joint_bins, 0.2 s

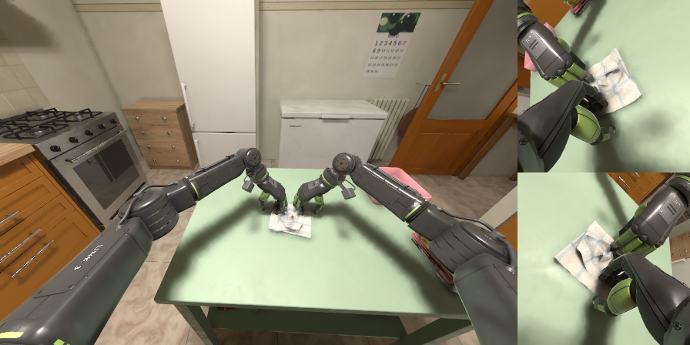R joints 70 36 -65 73 95 -78 -55, 549 -171 819, 1 -12 -99, 9 99 -12, 30, tips 15 24 124, 21 69 126, 5 70 125, -13 70 122, -28 71 109. L joints 78 7 -75 54 96 -74 -53, 552 -31 822, 1 13 -99, 9 99 13, 36, tips 15 -21 124, 21 -72 125, 4 -73 125, -13 -73 121, -28 -75 109. Torso joints 324. Base. Camera 111 1 1309, 81 2 -58, 2 -100 0

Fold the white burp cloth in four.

128 128 128 128 128 128 128 82 128 128 128 128 128 128 128 128 128 128 128 128 128 128 128 127 128 128 128 128 129 127 97 128 128 128 128 128 128 128 128 128 128 128 128 128 128 128 128 128 128 128
